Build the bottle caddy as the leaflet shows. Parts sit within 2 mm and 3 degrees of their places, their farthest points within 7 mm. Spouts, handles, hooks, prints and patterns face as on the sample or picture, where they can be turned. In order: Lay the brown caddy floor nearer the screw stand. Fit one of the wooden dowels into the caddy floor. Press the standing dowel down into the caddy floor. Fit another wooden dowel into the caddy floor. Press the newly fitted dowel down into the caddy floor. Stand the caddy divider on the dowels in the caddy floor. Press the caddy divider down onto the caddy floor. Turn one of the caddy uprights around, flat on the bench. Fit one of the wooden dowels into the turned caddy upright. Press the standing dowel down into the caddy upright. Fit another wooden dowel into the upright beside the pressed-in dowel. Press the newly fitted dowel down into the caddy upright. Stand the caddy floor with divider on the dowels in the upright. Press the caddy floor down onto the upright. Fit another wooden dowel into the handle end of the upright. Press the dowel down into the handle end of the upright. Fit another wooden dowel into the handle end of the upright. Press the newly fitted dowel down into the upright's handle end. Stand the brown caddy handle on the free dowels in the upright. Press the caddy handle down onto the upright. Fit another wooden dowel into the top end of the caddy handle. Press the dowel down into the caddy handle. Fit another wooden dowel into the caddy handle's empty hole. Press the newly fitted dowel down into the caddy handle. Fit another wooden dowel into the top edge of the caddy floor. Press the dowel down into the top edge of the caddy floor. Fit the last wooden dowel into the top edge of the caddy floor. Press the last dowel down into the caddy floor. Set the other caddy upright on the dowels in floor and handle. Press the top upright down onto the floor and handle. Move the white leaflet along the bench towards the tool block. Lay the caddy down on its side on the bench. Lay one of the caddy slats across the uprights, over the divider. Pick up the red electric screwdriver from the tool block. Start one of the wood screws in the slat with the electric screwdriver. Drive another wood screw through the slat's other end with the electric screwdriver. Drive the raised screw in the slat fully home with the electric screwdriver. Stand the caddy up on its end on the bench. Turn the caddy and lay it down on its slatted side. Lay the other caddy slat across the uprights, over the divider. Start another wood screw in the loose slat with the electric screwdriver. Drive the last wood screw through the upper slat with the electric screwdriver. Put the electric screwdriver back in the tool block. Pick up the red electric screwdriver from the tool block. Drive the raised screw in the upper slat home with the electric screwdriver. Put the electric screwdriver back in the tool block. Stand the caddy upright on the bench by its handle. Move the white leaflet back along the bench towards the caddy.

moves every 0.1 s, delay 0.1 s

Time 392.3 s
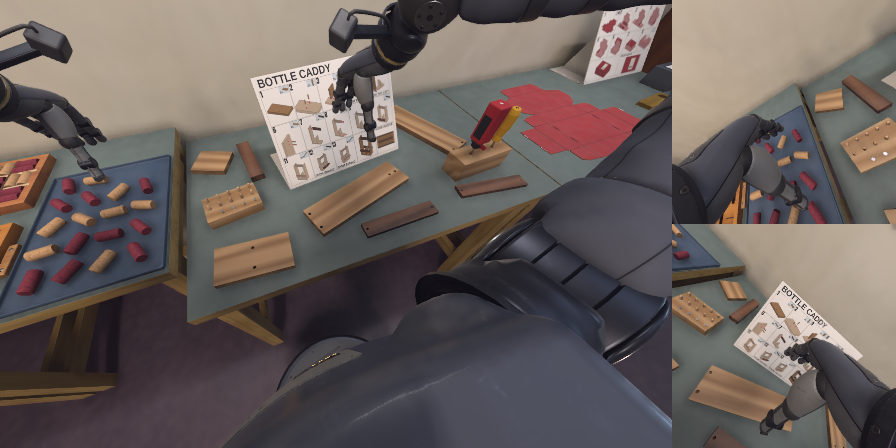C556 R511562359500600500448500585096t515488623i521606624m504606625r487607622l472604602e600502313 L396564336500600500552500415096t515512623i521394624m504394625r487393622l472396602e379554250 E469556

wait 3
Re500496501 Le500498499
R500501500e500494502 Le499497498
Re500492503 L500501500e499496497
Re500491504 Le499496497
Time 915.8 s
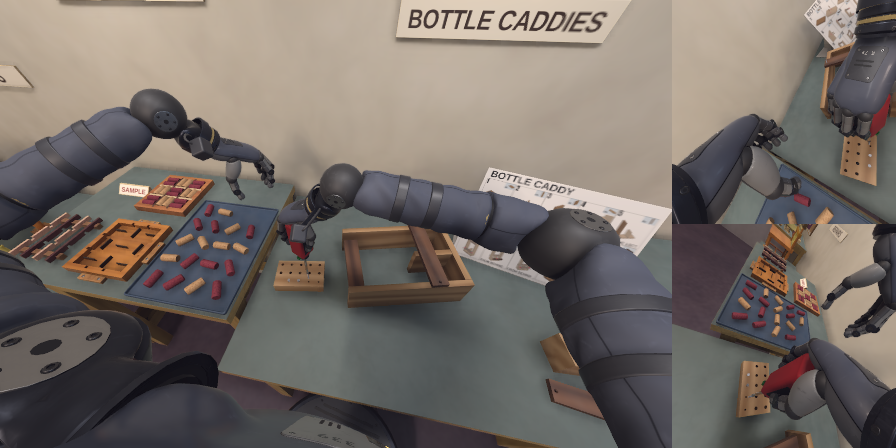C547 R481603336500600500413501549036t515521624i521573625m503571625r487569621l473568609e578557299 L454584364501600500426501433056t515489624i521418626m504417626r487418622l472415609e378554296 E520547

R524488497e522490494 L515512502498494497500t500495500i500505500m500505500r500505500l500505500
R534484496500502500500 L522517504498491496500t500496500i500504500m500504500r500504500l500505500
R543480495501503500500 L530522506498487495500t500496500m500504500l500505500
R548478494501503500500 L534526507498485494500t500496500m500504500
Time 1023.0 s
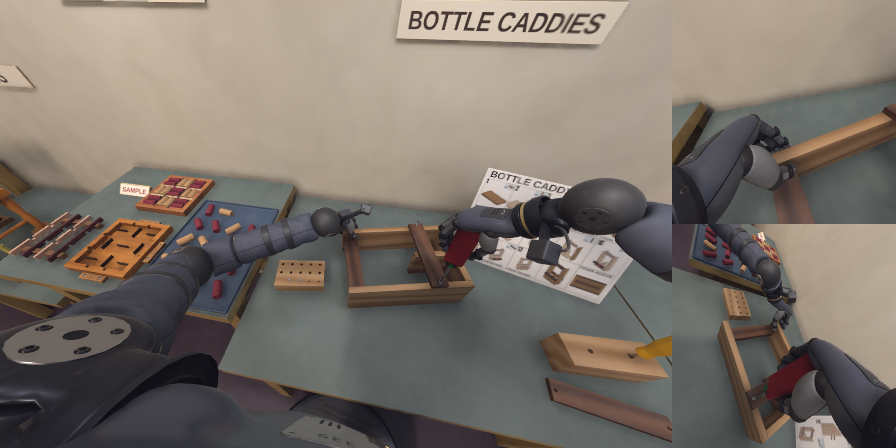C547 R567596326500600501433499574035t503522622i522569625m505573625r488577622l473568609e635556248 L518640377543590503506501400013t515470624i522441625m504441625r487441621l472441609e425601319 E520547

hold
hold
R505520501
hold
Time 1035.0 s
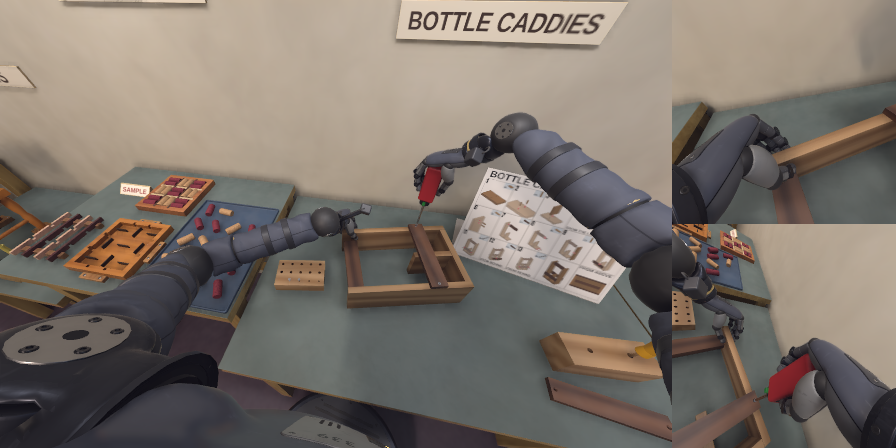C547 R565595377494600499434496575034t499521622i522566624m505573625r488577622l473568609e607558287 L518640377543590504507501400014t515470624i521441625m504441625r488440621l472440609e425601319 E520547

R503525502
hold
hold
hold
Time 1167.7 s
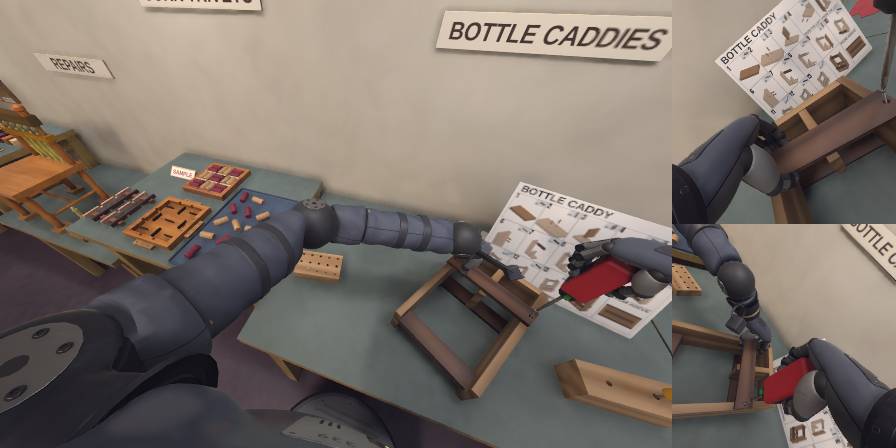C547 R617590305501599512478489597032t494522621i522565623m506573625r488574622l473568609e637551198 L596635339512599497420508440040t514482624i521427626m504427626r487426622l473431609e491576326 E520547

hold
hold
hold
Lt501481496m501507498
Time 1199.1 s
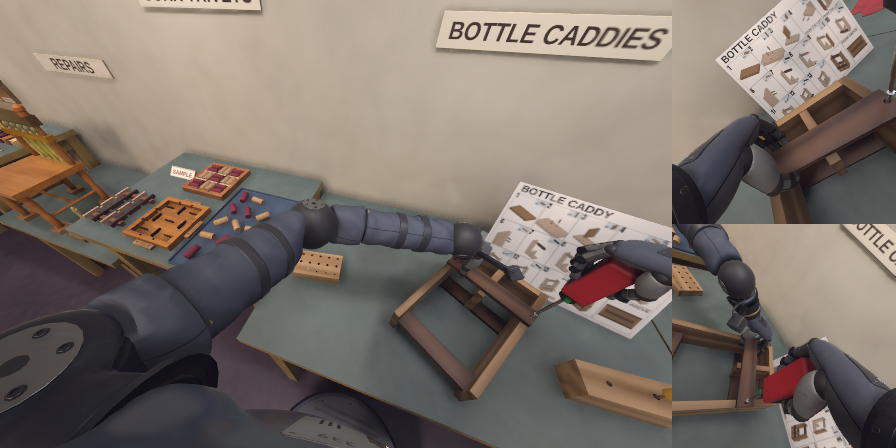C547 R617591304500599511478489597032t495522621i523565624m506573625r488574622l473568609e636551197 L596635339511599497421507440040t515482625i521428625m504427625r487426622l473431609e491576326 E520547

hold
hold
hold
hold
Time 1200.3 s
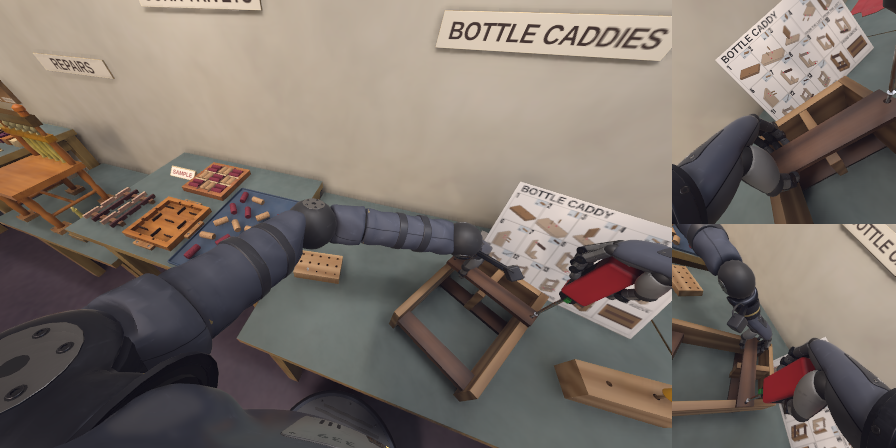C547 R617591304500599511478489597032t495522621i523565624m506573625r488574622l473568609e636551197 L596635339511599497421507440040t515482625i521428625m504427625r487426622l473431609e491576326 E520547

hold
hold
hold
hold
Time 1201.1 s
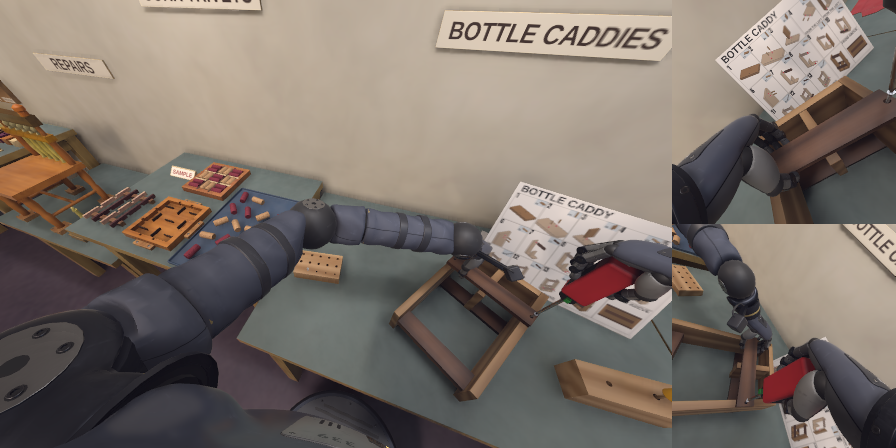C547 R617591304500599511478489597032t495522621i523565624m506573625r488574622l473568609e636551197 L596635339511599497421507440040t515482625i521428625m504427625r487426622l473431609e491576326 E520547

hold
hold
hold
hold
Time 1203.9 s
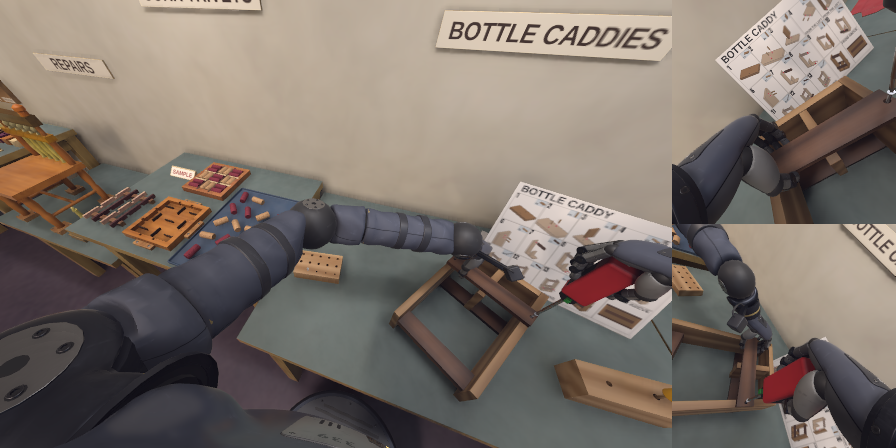C547 R617591304500599511478489597032t495522621i523565624m506573625r488574622l473568609e636551197 L596635339511599497421507440040t515482625i521428625m504427625r487426622l473431609e491576326 E520547

hold
hold
hold
hold
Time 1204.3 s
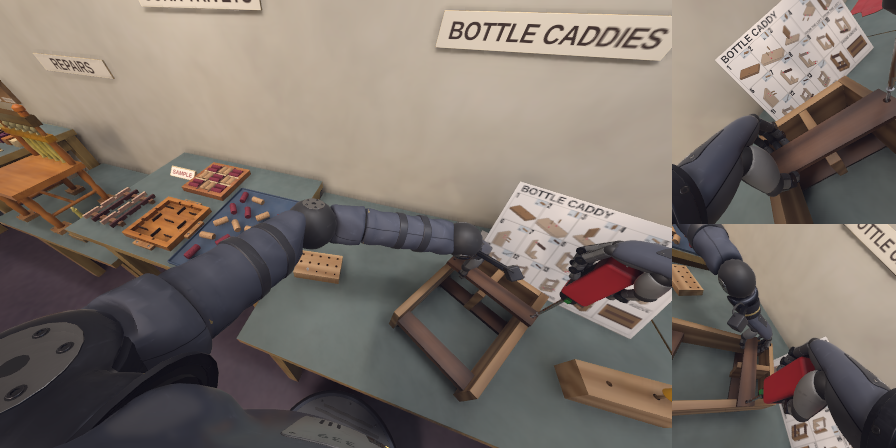C547 R617591303500599511478489597032t494523621i523565624m506573625r488574622l473568609e636551197 L595635339511599497421507440040t515482625i521428625m505427625r487427622l473431609e490576326 E520547

hold
hold
hold
hold
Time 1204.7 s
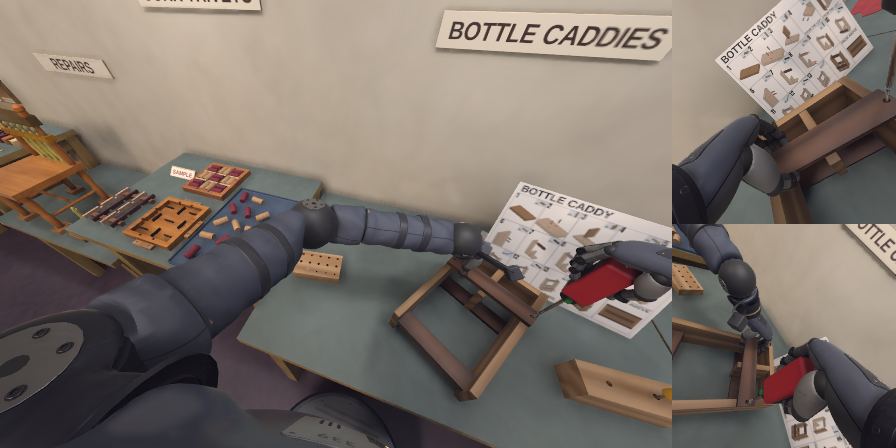C547 R617591303500599511478490597032t494523621i523565624m506573625r488574622l473568609e636551197 L596635339511599497421507440040t516482625i521428625m505427625r487427622l473431609e490576326 E520547

hold
hold
hold
hold
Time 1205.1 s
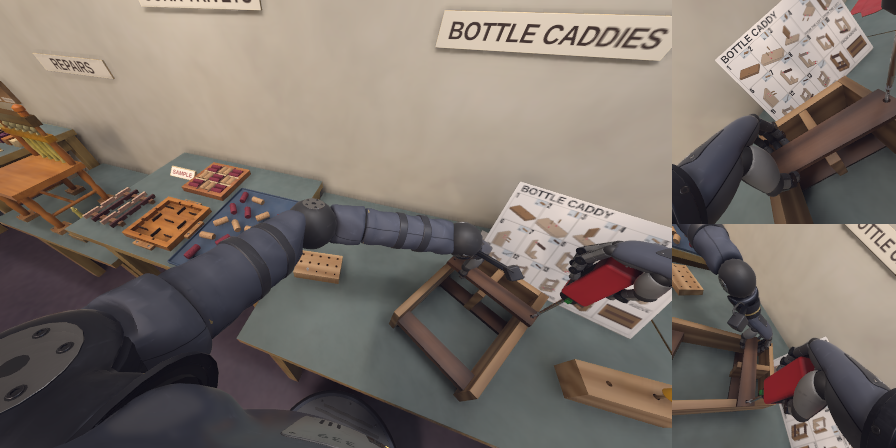C547 R617591303500599511478490597032t494523621i523565624m506573625r488574622l473568609e636551197 L595635339511599497421507440040t516482625i521428625m505427625r487427622l473431609e490576326 E520547

hold
Rt514532492i498484494r501496499
hold
hold
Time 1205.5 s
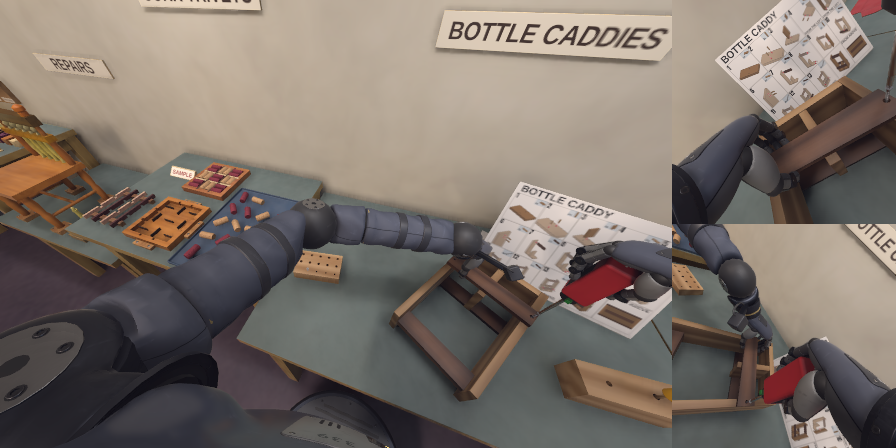C547 R617591303500599511478490597032t494522621i523565624m506573625r488574622l473568609e636551197 L595635339511599497421507440040t516482625i521428625m505427625r487427622l473431609e490576326 E520547

hold
hold
hold
hold
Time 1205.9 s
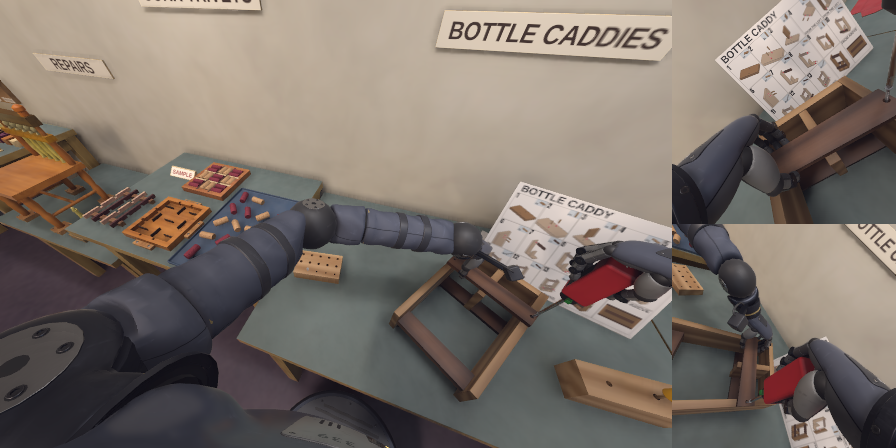C547 R617591303500599511478490597032t494522621i523565624m506573625r489574622l473568609e636551197 L595635339511599497421507440040t516482625i521428625m505427625r487427622l473431609e490576326 E520547

hold
Rt515532492
hold
hold
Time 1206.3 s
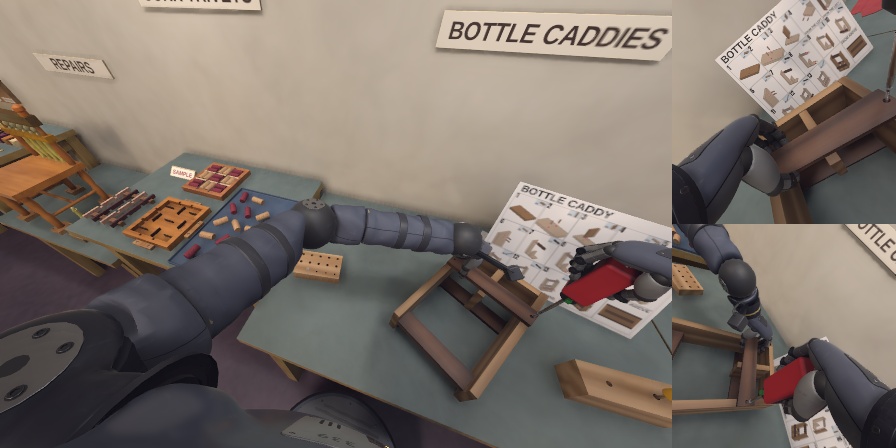C547 R617591303500599511478490597032t494522621i523565624m506573625r489574622l473568609e636551197 L595635339511599497421507440040t516482625i521428625m505427625r487427622l473431609e490576326 E520547

Lt501480496r500502500
hold
hold
hold
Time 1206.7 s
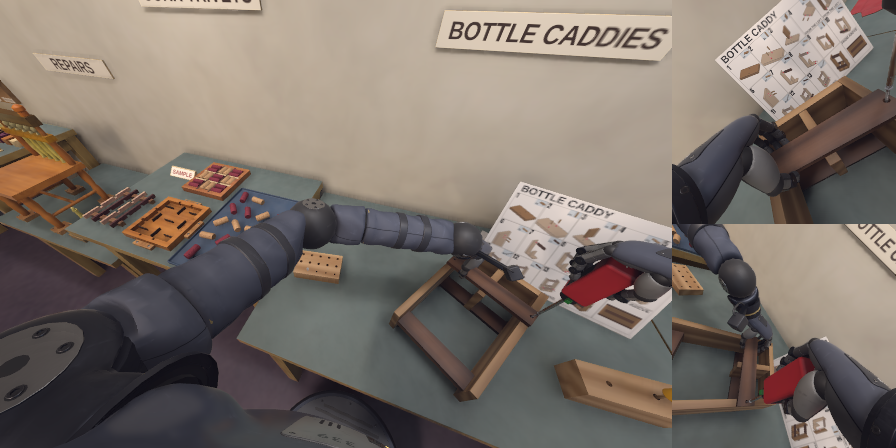C547 R617591303500599511478490597032t495522621i523565624m506573625r489574622l473568609e636551197 L595635339511599497421507440040t515482625i521427625m505427625r487427622l473431609e490576326 E520547

hold
hold
hold
hold
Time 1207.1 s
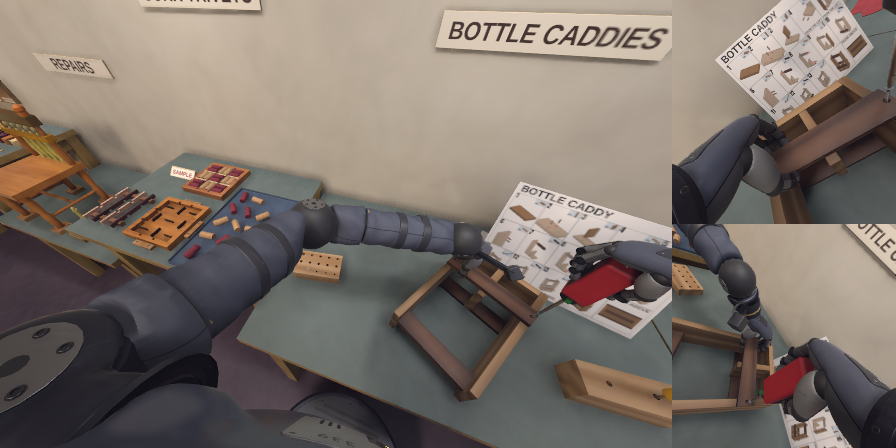C547 R617591303500599511478490597032t495522621i523565624m506573625r489574622l473568609e636551197 L595635339511599497421507440040t515482625i521427625m505427625r487427622l473431609e490576326 E520547

hold
hold
hold
Rt516533492r501497499
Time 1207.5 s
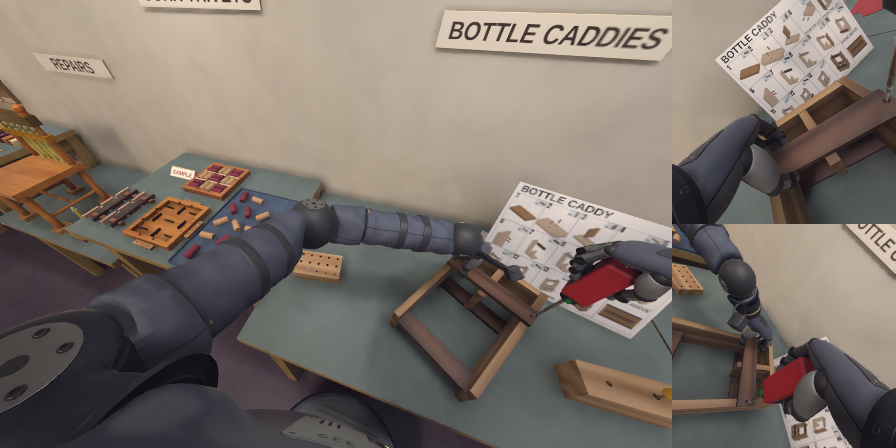C547 R617591303500599511478490597032t495522621i523565624m506573625r489574622l473568609e636551197 L595635339511599497421507440040t515482625i521427625m505427625r487427622l473431609e490576326 E520547

hold
R499500501
R498499501
hold
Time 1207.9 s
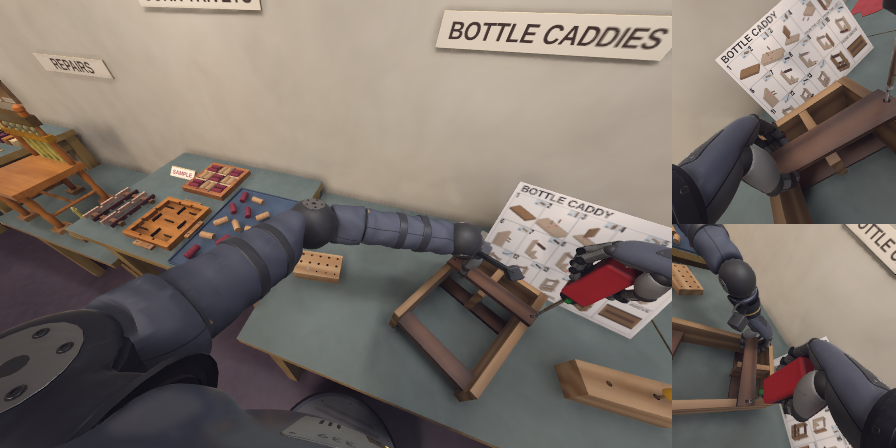C547 R617591304500599511478490597032t495522621i523565624m506573625r489574622l473568609e636551197 L595635339511599497421507440040t515482625i521427625m505427625r487427622l473431609e490576326 E520547

hold
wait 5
R500501500
hold
R500502500
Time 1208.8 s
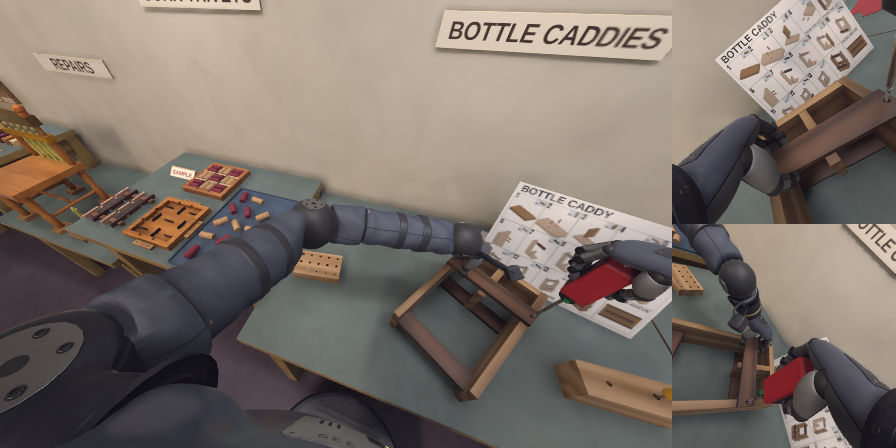C547 R617591304500599511478490597032t495522621i523565624m506573625r489574622l473568609e636551197 L595635339511599497421507440040t515482625i521427625m505427625r487427622l473431609e490576326 E520547

hold
R500503500
hold
hold
hold
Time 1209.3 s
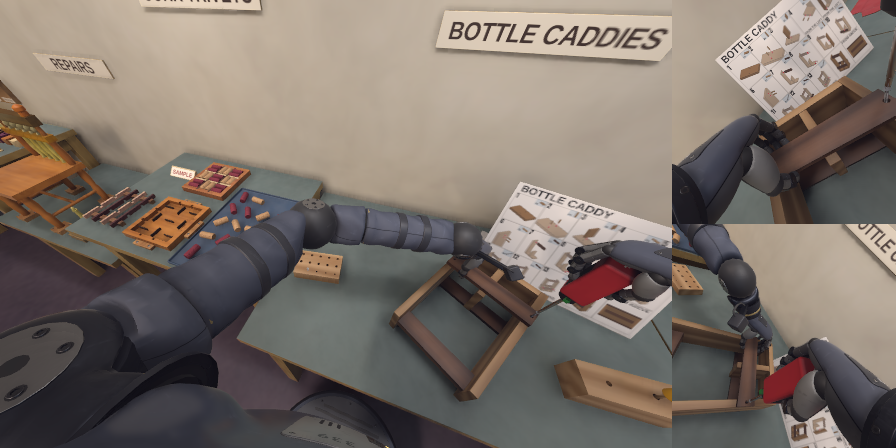C547 R617591304501599511478489597032t495522621i523565624m506573625r489574622l473568609e636551197 L596635339511599497421507439040t515482625i521427625m505427625r487427622l473431609e491576326 E520547

hold
R501504499
hold
hold
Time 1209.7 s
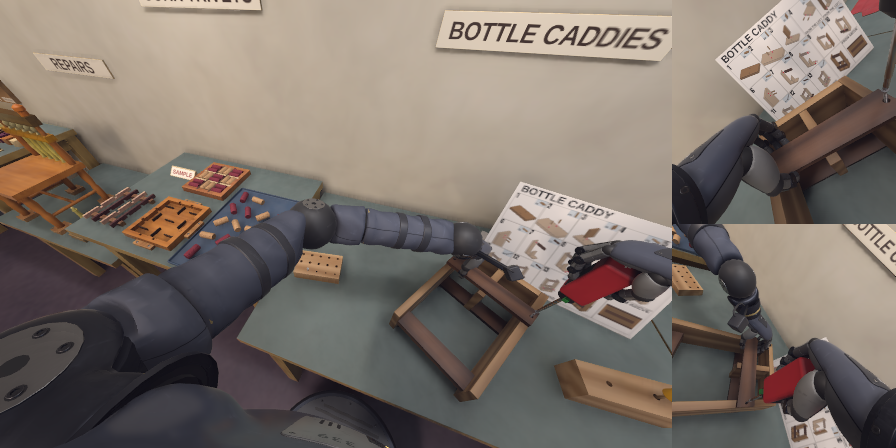C547 R617591304500599511478489597032t496522621i523565624m506573625r489574622l473568609e636551197 L596635339511599497421507439040t515482625i521427625m505427625r487427622l473431609e491576326 E520547

R500505500t514533491r500498500
hold
R501506500
hold
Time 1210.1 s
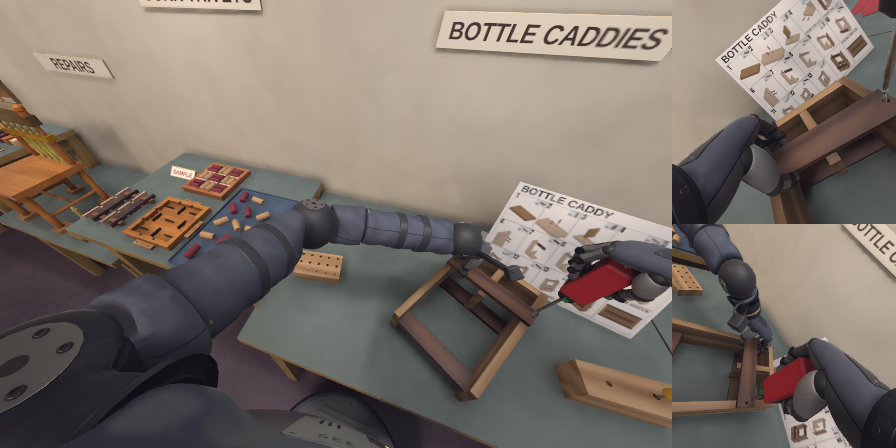C547 R617591304500599512478489597032t495522621i523565624m506573625r489574622l473568609e636551197 L596635339511599497421507439040t515482625i521427625m505427625r487427622l473431609e491576326 E520547

R501506499
hold
R501507499
hold
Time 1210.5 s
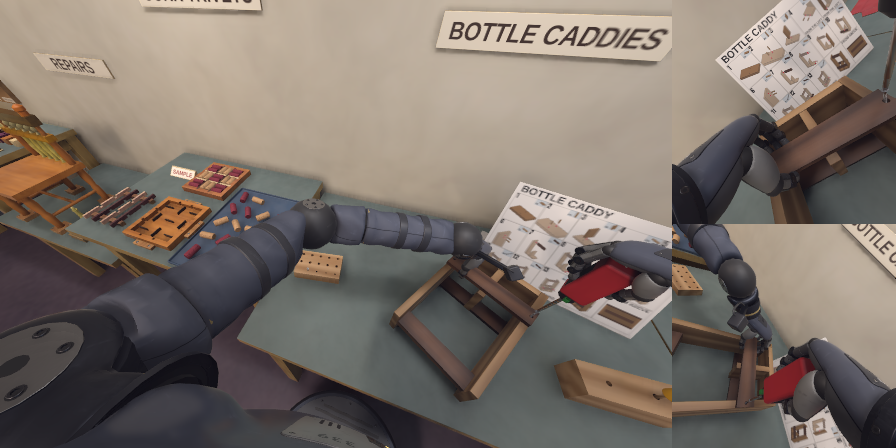C547 R617591304501599512478488597032t494522621i523565624m506573625r489574622l473568609e636551197 L596635339511599497421507439040t515482625i521427625m505427625r487427622l473431609e491576326 E520547

hold
R501508500 Li500510498m499505499
hold
hold
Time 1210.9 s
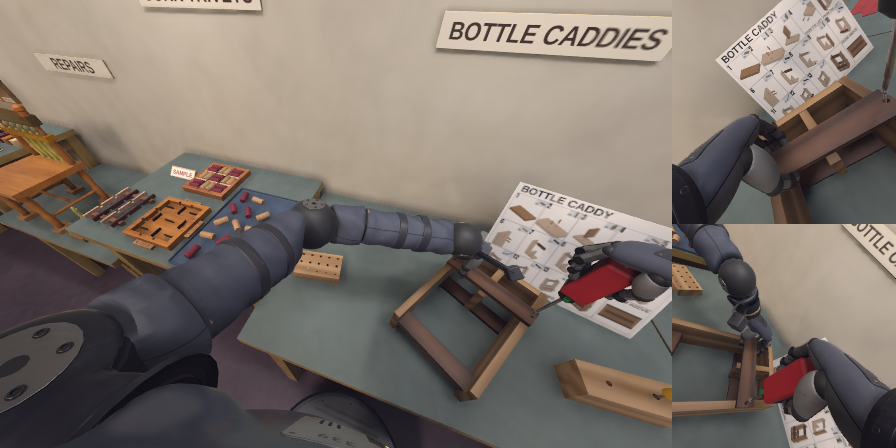C547 R617592304501599512478488597031t494522621i523564624m506573625r489574622l473568609e637551197 L596635339511599497421507439040t515482625i521427625m504427625r487427622l473431609e491576326 E520547

Rt517533492r500497500
hold
hold
hold
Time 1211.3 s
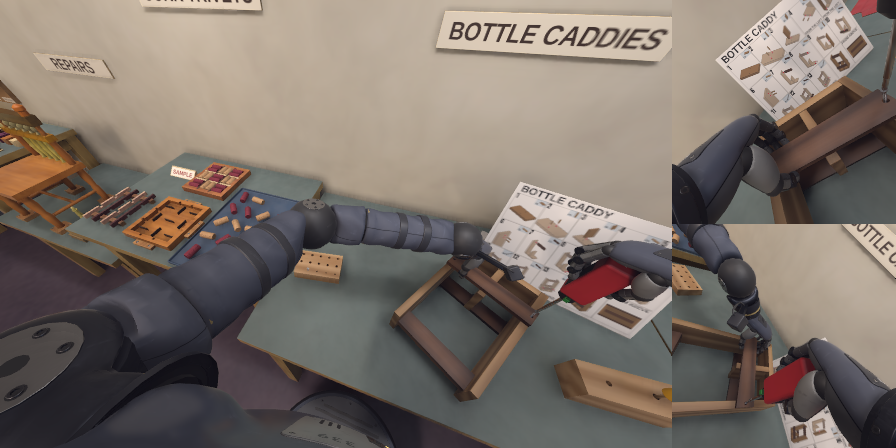C547 R617592304501599512478488597031t494522621i523564624m507573625r488574622l473568609e637551197 L596635339511599497421507439040t515482625i521427625m504427625r487427622l473431609e491576327 E520547

hold
hold
hold
hold
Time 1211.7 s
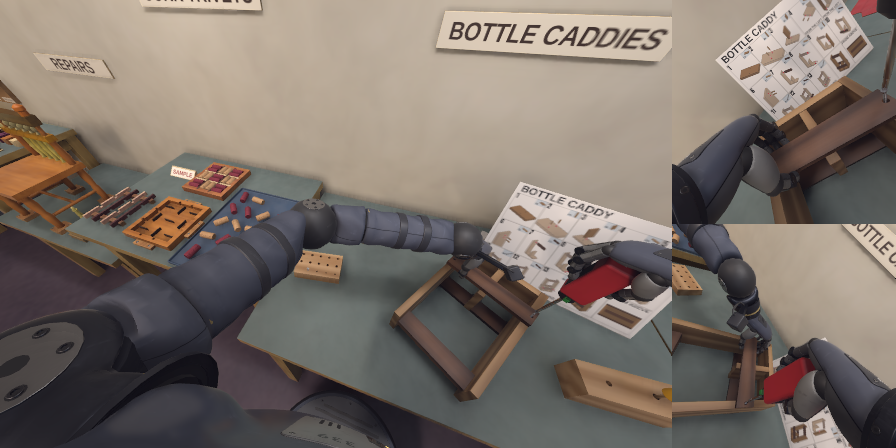C547 R617592304501599512478488597031t494522621i523564624m507573625r488574622l473568609e637551197 L596635339511599497421507439040t515482625i521427625m504427625r487427622l473431609e491576327 E520547

Rt518533492i497485495r501496499
hold
hold
hold
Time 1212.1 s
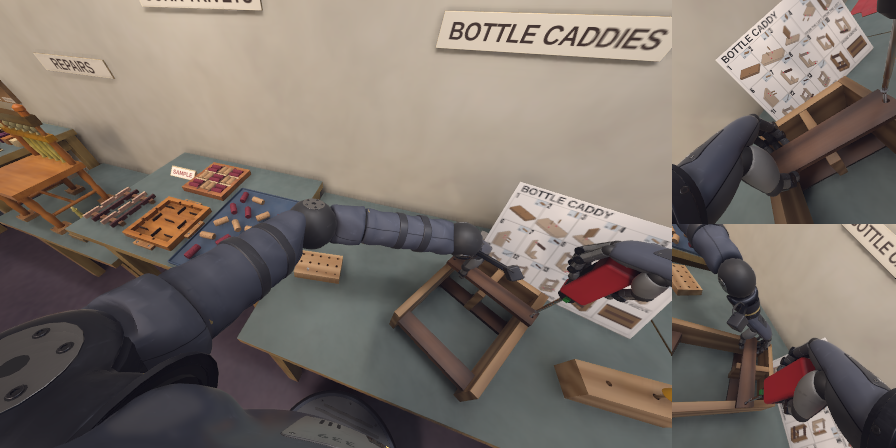C547 R617592304501599512478488597032t494522621i522565624m506573625r489574622l473568609e637551197 L596635339511599497421507439040t515482625i521427625m504427625r487427622l473431609e491576327 E520547

hold
hold
hold
Lt500480496
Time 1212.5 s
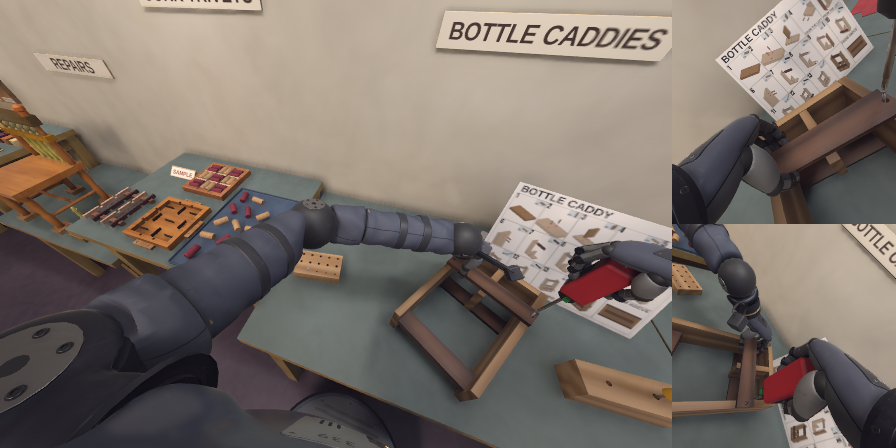C547 R617592304501599512478488597032t495522621i522565624m506573625r489574622l473568609e637551197 L596635339511599497421507439040t515482625i521427625m504427625r487427622l473431609e491576327 E520547

hold
Rr500497500
hold
hold
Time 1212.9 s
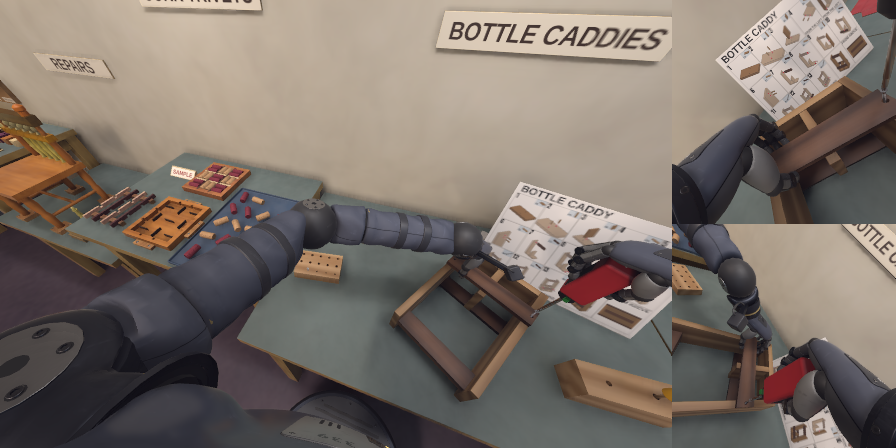C547 R617592304501599512478488597032t495522621i522565624m506573625r488574622l473568609e636551197 L596635339511599497421507439040t515482624i521427625m504427625r487427622l473431609e491576327 E520547

hold
hold
hold
hold
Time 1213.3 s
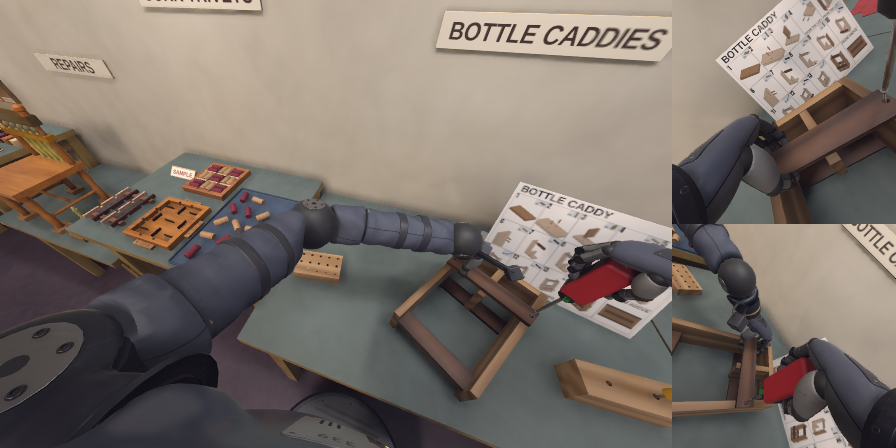C547 R617592304501599512478488597032t495522621i522565624m506573625r488574622l473568609e636551197 L596635339511599497421507439040t515482624i521427625m504427625r487426622l473431609e491576327 E520547

hold
hold
hold
hold
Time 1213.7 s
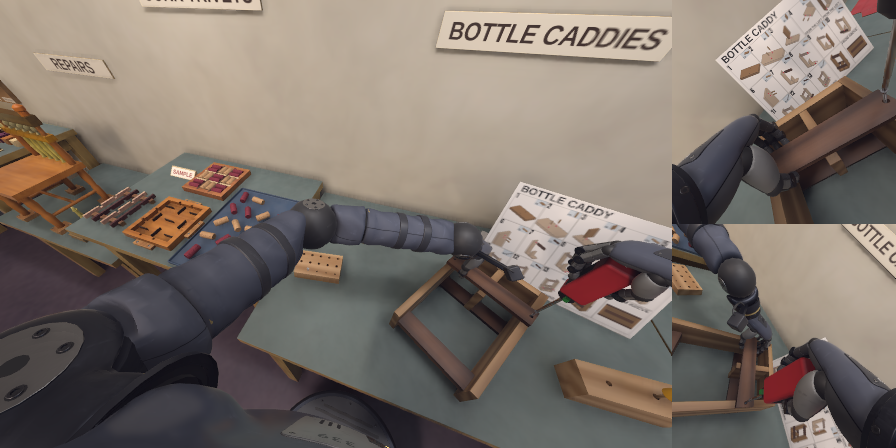C547 R617591304501599512478488597032t495522621i522565624m506573625r488574622l473568609e636551197 L596635339511599497421507439040t515482624i521427625m504427625r487426622l473431609e491576327 E520547

hold
hold
hold
hold
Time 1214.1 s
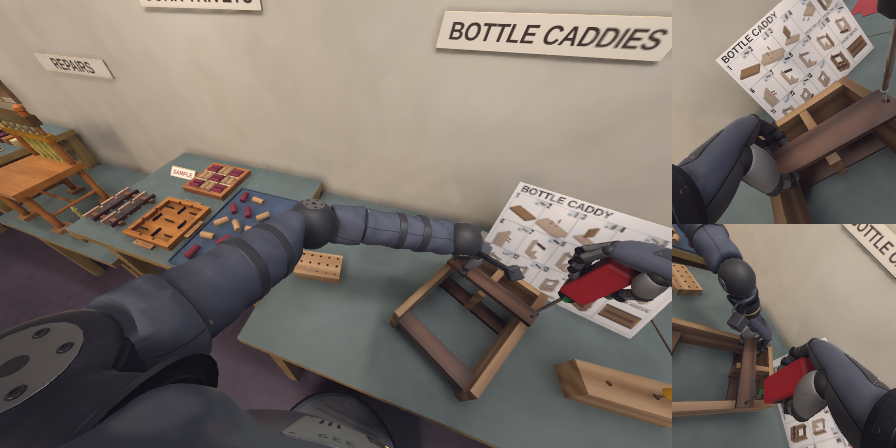C547 R617591304501599512478488597032t495522621i522565624m506573625r488574622l473568609e636551197 L596635339511599497421507439040t515482624i521427625m504427625r487426622l473431609e491576327 E520547

hold
hold
hold
hold
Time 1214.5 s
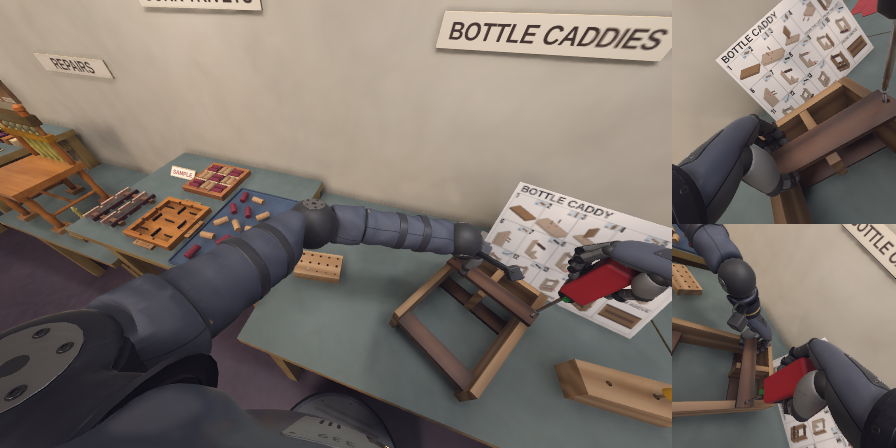C547 R617591304501599512478488597032t495522621i522565624m506573625r488574622l473568609e636551197 L596635339511599497421507439040t515482624i521427625m504427625r487426622l473431609e491576327 E520547

hold
hold
hold
hold
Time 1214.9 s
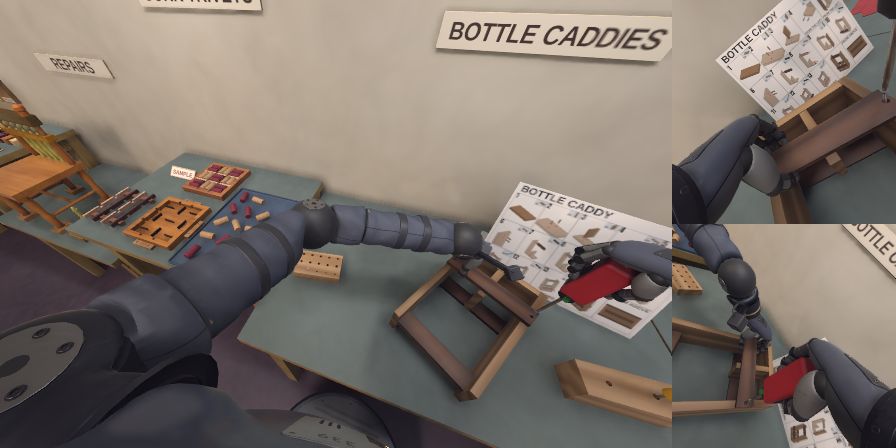C547 R617591304501599512478488597032t495522621i522565624m506573625r488574622l473568609e636551197 L596635339511599497421507439040t515482624i521427625m504427625r487426622l473431609e491576327 E520547

hold
hold
hold
hold
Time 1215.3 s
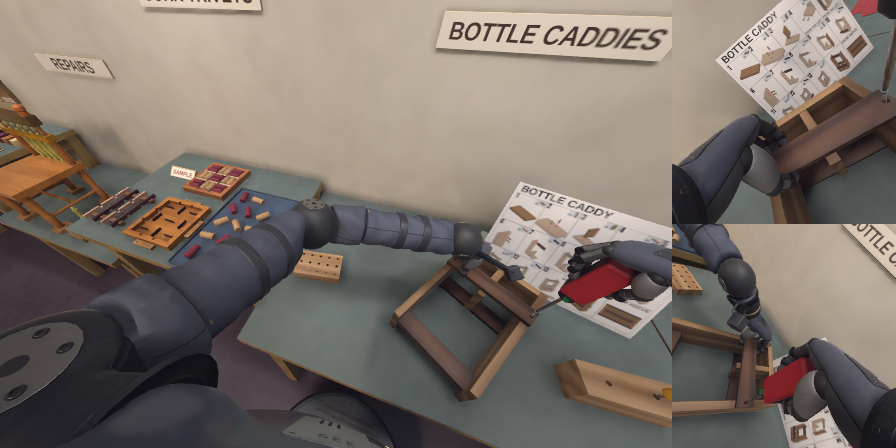C547 R617591304501599512478488597032t495522621i522565624m506573625r488574622l473568609e636551197 L596635339511599497421507439040t515482624i521427625m504427625r487426622l473431609e491576327 E520547

hold
hold
hold
hold
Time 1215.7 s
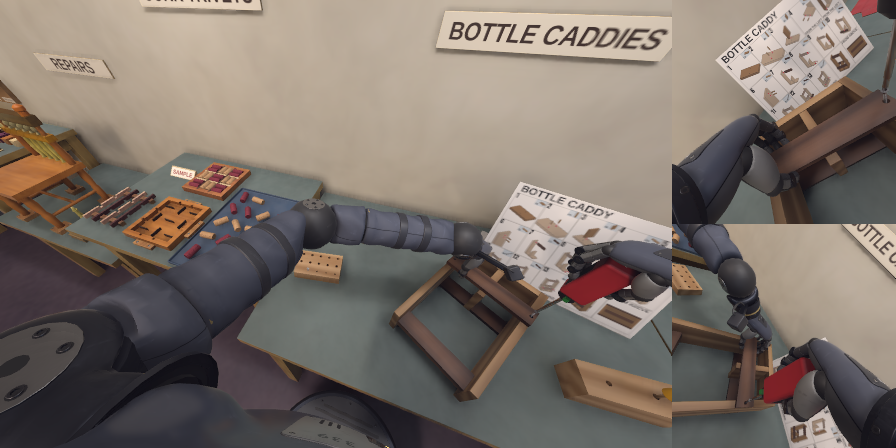C547 R617591304501599512478488597032t495522621i522565624m506573625r488574622l473568609e636551197 L596635339511599497421507439040t515482624i521427625m504427625r487426622l473431609e491576327 E520547

hold
hold
R501503499
R501499499
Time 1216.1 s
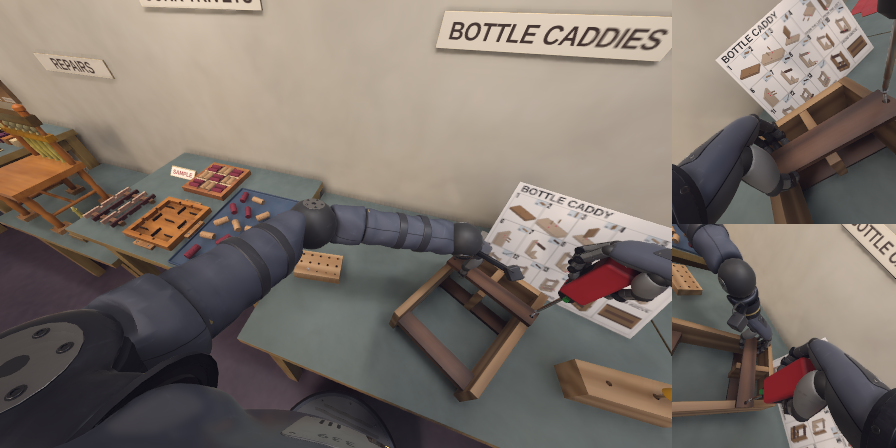C547 R617591304501599512478489597032t495522621i522565624m506573625r488574622l473568609e636551197 L596635339511599497421507439040t515482624i521427625m504427625r487426622l473431609e491576327 E520547

R501499500
hold
hold
Rt513534490m499487495r501497499
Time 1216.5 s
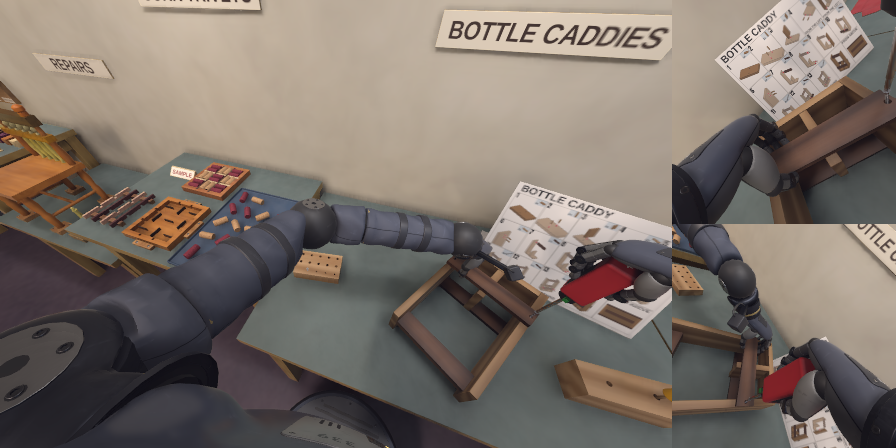C547 R617591304500599511478489597033t497521622i522566624m506573625r488573622l473568609e636551197 L595635339511599497421507440040t514482624i521427625m504427625r487426622l473431609e490576326 E520547

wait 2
Lt502480496m501506499r500503499
hold
Rt512534491i499484494m499487496
hold
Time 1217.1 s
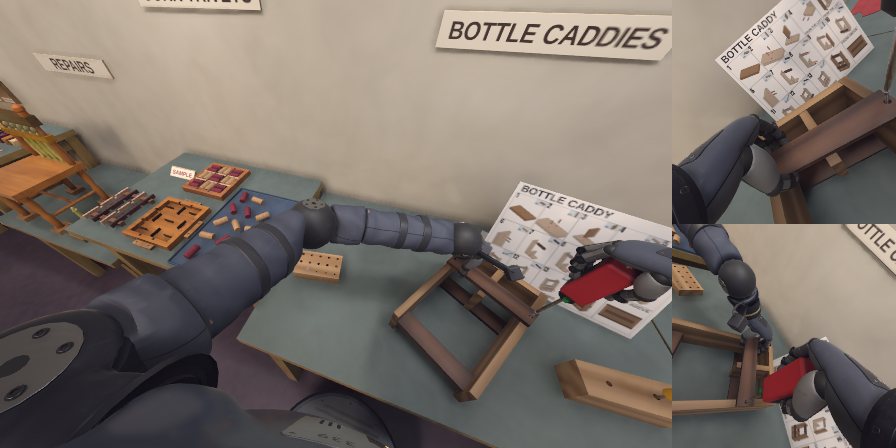C547 R617591304500599511478489597033t497521622i522566624m506573625r488573622l473568609e636551197 L595635339511599497421507439040t514482624i521427625m504427625r487426622l473431609e490576326 E520547

hold
R499499498
R499499496
Rt511534491
